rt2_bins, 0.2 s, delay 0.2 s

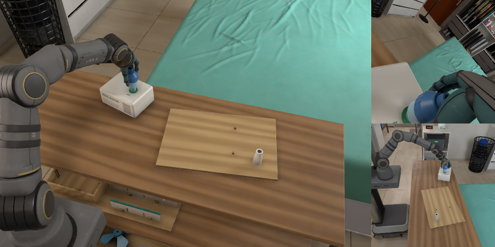R 622 -5 137, -2 -1 -100, 100 5 -2, 51, tips 13 8 105, 20 71 106, 5 71 105. Base. Camera -204 -451 882, 65 20 -73, 28 -96 -1

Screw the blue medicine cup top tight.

0 128 128 127 129 128 181 104 129 131 128 128 126 128 128 125 128 128 128 128
